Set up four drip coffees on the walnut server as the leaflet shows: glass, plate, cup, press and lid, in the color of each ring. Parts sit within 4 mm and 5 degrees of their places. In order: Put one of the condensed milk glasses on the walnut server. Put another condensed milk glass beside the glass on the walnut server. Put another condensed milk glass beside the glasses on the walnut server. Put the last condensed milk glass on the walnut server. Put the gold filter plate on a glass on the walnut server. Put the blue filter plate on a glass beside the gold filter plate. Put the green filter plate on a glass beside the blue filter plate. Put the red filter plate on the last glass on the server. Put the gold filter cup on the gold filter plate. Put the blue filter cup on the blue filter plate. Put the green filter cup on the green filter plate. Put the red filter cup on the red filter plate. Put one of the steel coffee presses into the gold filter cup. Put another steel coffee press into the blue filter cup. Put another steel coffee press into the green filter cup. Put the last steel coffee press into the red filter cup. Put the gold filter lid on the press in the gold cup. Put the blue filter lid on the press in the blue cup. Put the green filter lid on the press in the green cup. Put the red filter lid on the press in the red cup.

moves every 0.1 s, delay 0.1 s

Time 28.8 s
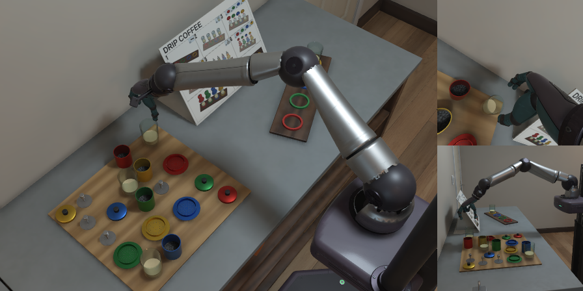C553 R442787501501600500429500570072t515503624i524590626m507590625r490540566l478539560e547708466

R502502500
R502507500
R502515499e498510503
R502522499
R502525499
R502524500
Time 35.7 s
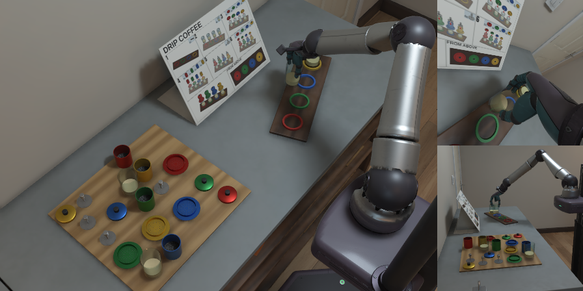C553 R568798561500600500486500599051t516513625i524579625m506579625r490542556l478541551e615694475

R532509521
R520509513
R511506507
hold
hold
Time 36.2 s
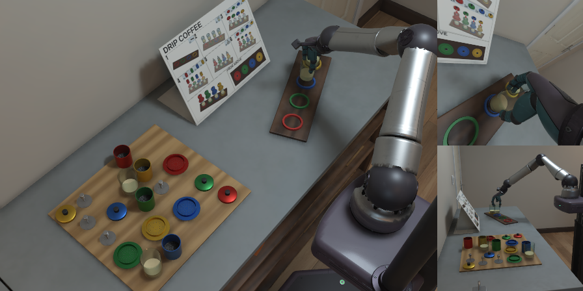C553 R578802569500600500489500599051t516513625i524579625m506579625r490542556l478541551e619700477

R501499499
hold
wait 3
R499498497
Re501500500
hold
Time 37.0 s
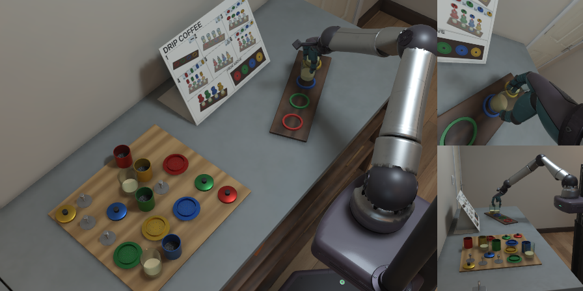C553 R579802569500600500489500599051t516513625i524579625m506579625r490542556l478541551e619700477

hold
hold
hold
R500500499
R500501499
R500503499
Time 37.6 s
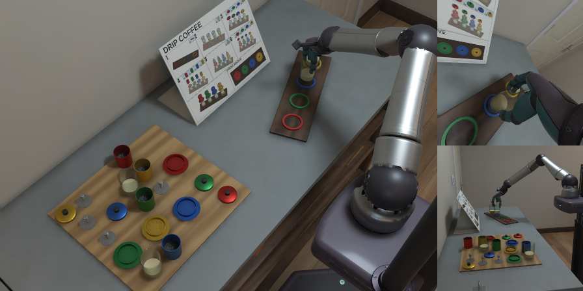C553 R578802569500600500489500599051t516513625i524579625m506579625r490542556l478541551e619700477

R500504498
R500505498
R500505498
R500505498
R500505499
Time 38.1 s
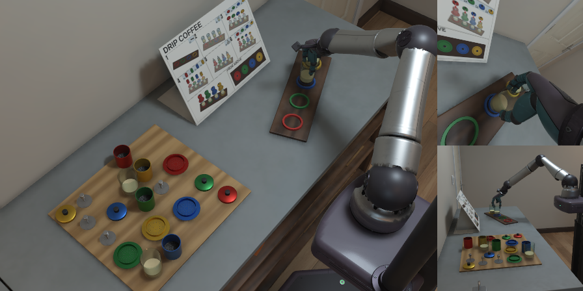C553 R578804569500600500489500599051t516513625i524579625m506579625r490542556l478541551e619701478

R500504499
R499504499
hold
R500501498
hold
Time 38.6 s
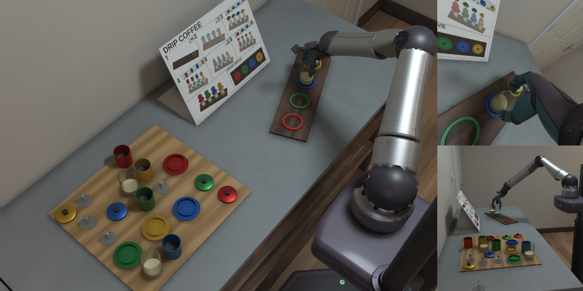C553 R578807569500600500489500599051t516513625i524579625m506579625r490542556l478541551e618702479

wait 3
Rt501516498i499493499m500492498r500501500
Rt500506500i500497500m500497500
R500498499t500499500i500501500m500501500r500499500
Rt500497500i500503500m500503500r500499500
Rt500495500i500505500m500505500
Rt500491500i500510500m500510500r500500503l500500503
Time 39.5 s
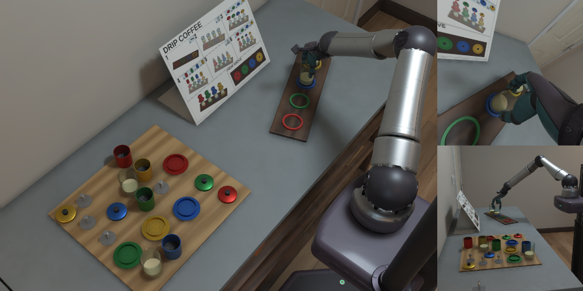C553 R578806569500600500489500599055t516510625i524581626m506581626r490542556l478541551e618702479

Rt500494500i500508500m500508500r500499504l500499503
Rt500497500i500504500r500499507l501498506
R500496498i500501500l500499503
R500491498r500499504l500500503
R500481498r500500502l500500502e506493495
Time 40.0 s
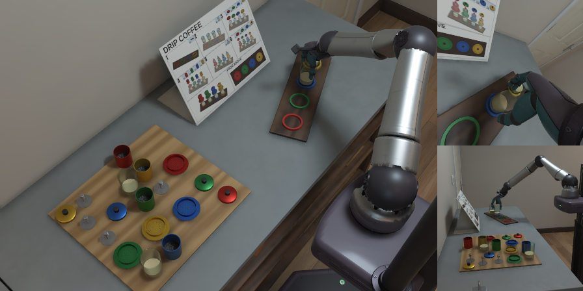C553 R578806569500600500489500599072t516503625i524590626m506590626r490541563l478540556e618702478

R500469498r500500502e509488491
R494461494e507482488
R485459486500498500500l501500501
R471465476500496500500
R458474466500494500500
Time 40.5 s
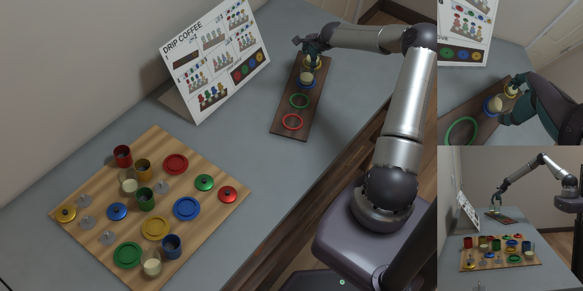C553 R576794567500600500488500599072t515503625i524590626m506590626r490540566l478539559e619694473

R449484460500492500500l500500501e479474488
R445491456500490500500e477477489
R444496455500489500500e476481491
R443499454500488500500e474484492
R443502454500487500500e474487494
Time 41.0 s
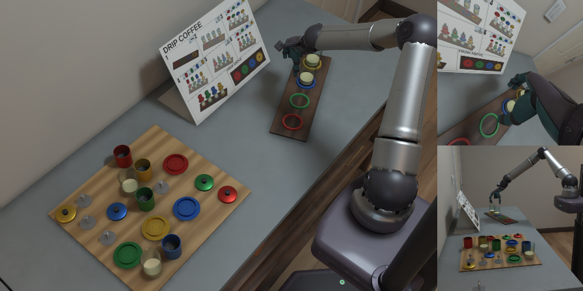C553 R555788551500600501476499597072t516503625i524590626m506590626r490540566l478539560e610684469

R442503453500486500500e474490495
R443502454500485500500
R443503454499485500500
R443502454499485500500
R443503454500484500500e475499500
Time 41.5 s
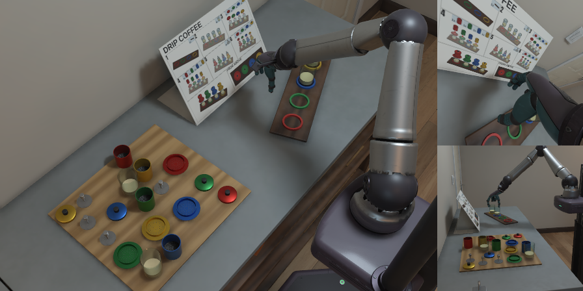C553 R534789535500600501459499591072t516503625i524590626m506590626r490540566l478539560e601681467

R443503454500484500500e476501501
R443503454500483500500e476504503
R444503454500483500500e475505503
R443502454500483500500e474507503
R443502454500483501500e472508503
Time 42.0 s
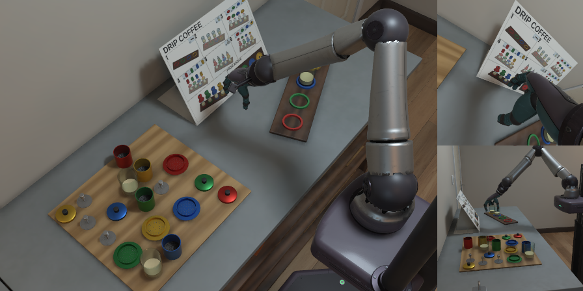C553 R511791516500600501440500580072t516503625i524590626m506590626r490540566l478539560e591681467

R443502454500483501500e471510504
R443503455500483500500e470512504
R444503455500484500500e468514504
R444503455500484500500e467516503
R443502454500484501500e466518502
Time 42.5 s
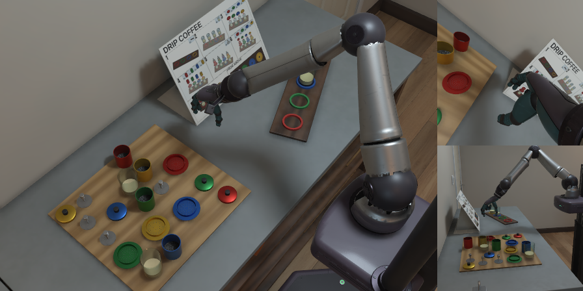C553 R486792496500600501421500562072t516503625i524590626m506590626r490540566l478539560e576686469

R443503454500485500500e465520502
R443502454500485500500
R444503455500486500500
R444502455500486501500
R444503455500487501500e460527495
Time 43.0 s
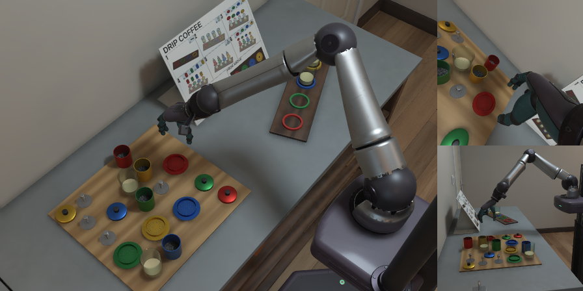C553 R462794478501600500410500544072t516503625i524590626m506590626r490540566l478539560e561695468

R444503455500488501500e459529493
R446505456500489500500e459530490
R449505459500491500500e459530487
R456507464500493500500
R464508470500494501500
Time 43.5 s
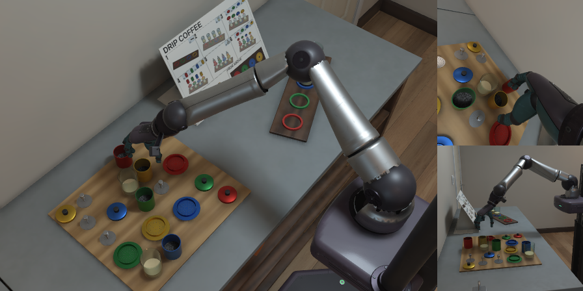C553 R440796460501600500404501529072t516503625i524590626m506590626r490540566l478539560e545706464

R474508478500496501500
R483507486
R491506492
hold
hold
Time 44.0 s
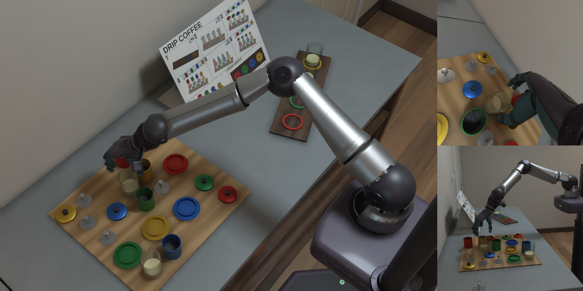C553 R431799453500600500403500525072t516503625i524590626m506590626r490540566l478539560e538711461

hold
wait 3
R503499501
hold
hold
hold
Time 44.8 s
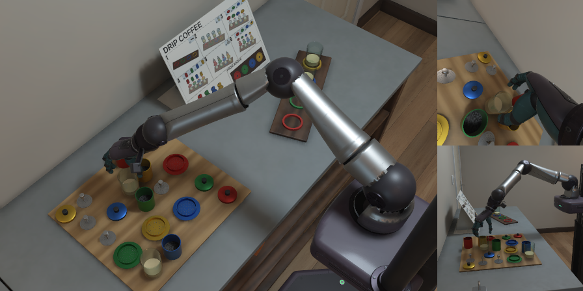C553 R431799453500600500403500525072t516503625i524590626m506590626r490540566l478539560e539711461

hold
R502503501
R502508501
R502516501
R502521500
R502520500
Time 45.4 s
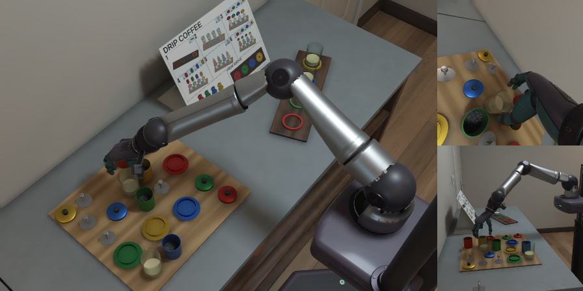C553 R431804453500600500403500525072t516503625i524590626m506590626r490540566l478539560e538713461

R502515500
R502508500500499500500
Re500507503
R501500500
hold
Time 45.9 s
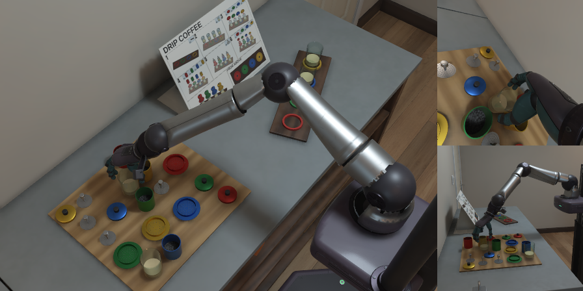C553 R431808453500600500403500524072t516503625i524590626m506590626r490540566l478539560e537715461

hold
hold
Rt499504500i499496500m500495500
R502500500
Ri500496500m500495500
Rt500503500i500496500m500495500
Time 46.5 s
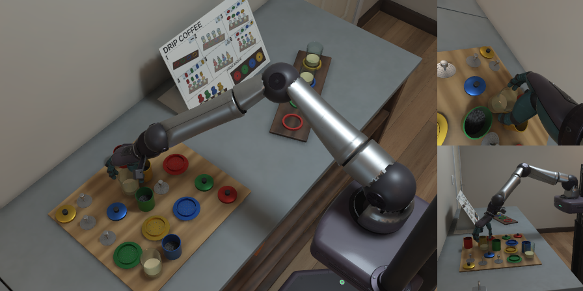C553 R431808453500600500403500524066t515506625i523587626m506586626r490540566l478539560e537716461

Rt500503500i500496500m500495500
Ri500496500m500495500
Rt500503500i500495500m500494500
Rt500503500i500495500m500494500
Rt500504500i500495500m500500499
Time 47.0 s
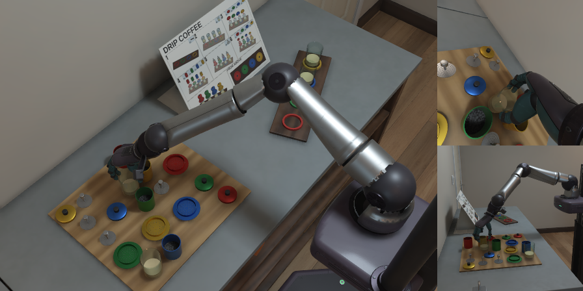C553 R431808453500600500403500524055t515510625i524580626m506579626r490540566l478539560e537716461

Rt500499500i500499500m500499500
Rt501507499i500497499m500495498r500500499l501500499
Rt501515499i499493499m500490498r500500497l501500497
Rt501521497i499490498m500489497
Ri499491499r500500497l501500497
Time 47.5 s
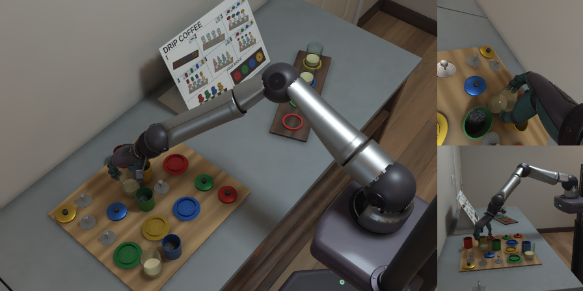C553 R431808453500600500403500524051t515511625i524578625m506577625r490540564l479540558e537716461

R501496500t501522497i499489499m500488498r500500497l500500498
R501491500t501521497l500500498
R501479500m500488497r500500497l500500498
R502465500
R502452500r500501497l500501498
R502444500e513477501
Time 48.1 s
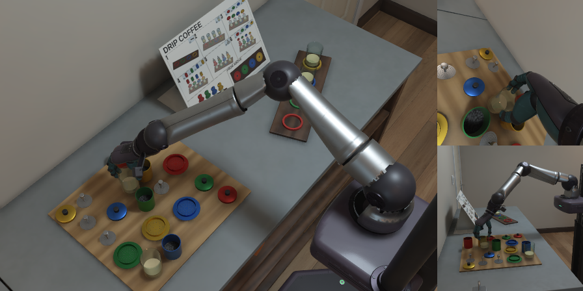C553 R431801453500600500403500524051t515511624i524577626m506576626r490540559l479540554e539711461

R509445505500502500500e518476504
R521453512500503500500r500501498l500501498
R535465521500506500500
R548478530500508500500
R557489536499511500500r499502499e544469511
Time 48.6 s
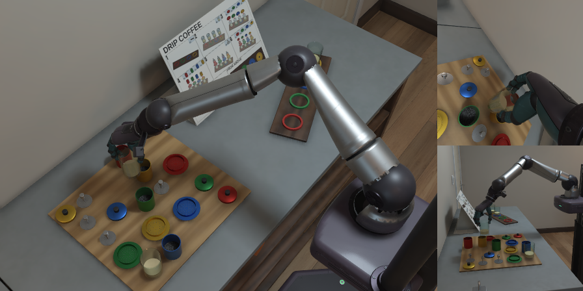C553 R438783458500600501404500528051t515511624i524577626m506576626r490542556l478541551e550699464

R562497539499513500500e545470509
R564502540500515500500e543472505
R564505539500516500500
R564507539500517500500
R563508539500518500500e533477496
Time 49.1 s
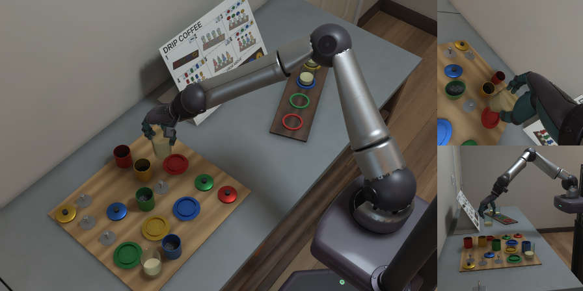C553 R459782472499600500410499544051t515511624i524577626m506576626r490543556l478542551e564689465

R563508540500519499500
R563508540500520499500
R563507540500520499500e527484494
R563507539500520500500e527487495
R563507539500521500500
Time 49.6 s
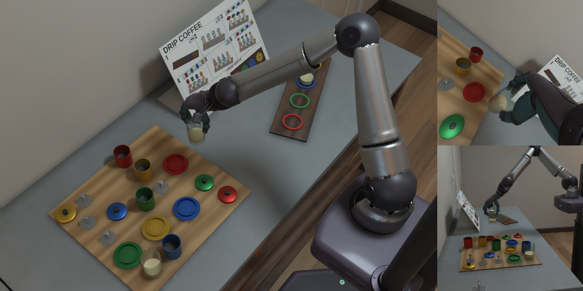C553 R487786490500600501427500568051t515511624i524577626m506576626r490543556l478542551e579679463

R564508539500521500500
R563508539500521500500
R563508539500521500500e523496500
R563508539500521500500
R563508539500521500500
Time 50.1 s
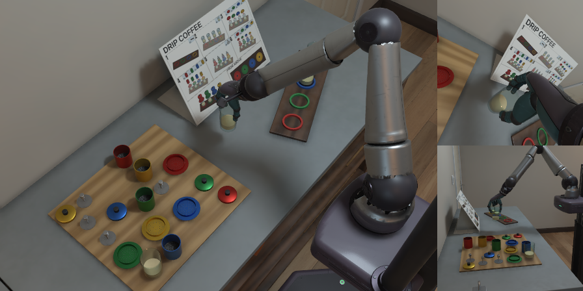C553 R511790506499600500450499586051t515511624i524577626m506576626r490543556l478542551e588676462

R563508539500520500500
R563507539500519500500
R563507539500519499500e521504505
R563507539500518499500
R562508539500517500500
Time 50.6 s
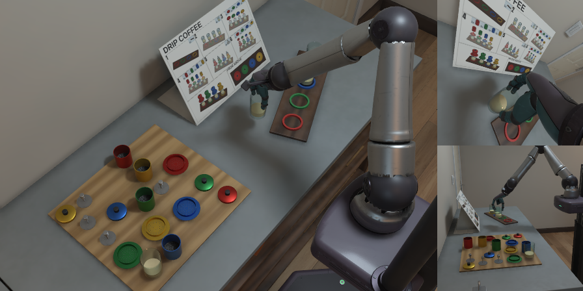C553 R537793522500600500475500597051t515511624i524577626m506576626r490543556l478542551e597677463

R563509539500516500500
R561509537500514500500
R557510535500512500500e520512509
R550510530500510500500e518513510
R542511525501508500500e516513510
